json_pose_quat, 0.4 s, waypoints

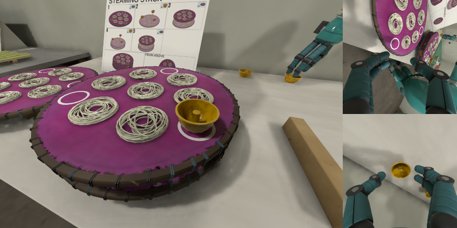R 629 -463 830, 18 9 -98, -43 90 0, 62, tips 0 -40 145, 12 39 146, -12 39 146. L 397 541 932, 15 -69 -71, 15 -69 71, 45, tips 0 31 146, 12 -30 147, -12 -30 147. Base. Head 0 38. Camera 188 0 972, 79 0 -62, 0 -100 0
{"right": {"position": [0.629, -0.463, 0.830], "rotation": [0.100, -0.220, 0.970, 0.022], "gripper": 0.062, "thumb": [0.000, -0.040, 0.145], "index": [0.012, 0.039, 0.146], "middle": [-0.012, 0.039, 0.146]}, "left": {"position": [0.397, 0.541, 0.932], "rotation": [0.382, 0.918, 0.099, 0.042], "gripper": 0.045, "thumb": [0.000, 0.031, 0.146], "index": [0.012, -0.030, 0.147], "middle": [-0.012, -0.030, 0.147]}, "base": [0.000, 0.000, 0.000], "head": [-0.002, 0.663]}

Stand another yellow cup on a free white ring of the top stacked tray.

{"right": {"position": [0.634, -0.461, 0.805], "rotation": [0.104, -0.220, 0.970, 0.021], "gripper": 0.038, "thumb": [0.000, -0.028, 0.145], "index": [0.012, 0.027, 0.146], "middle": [-0.012, 0.027, 0.146]}}
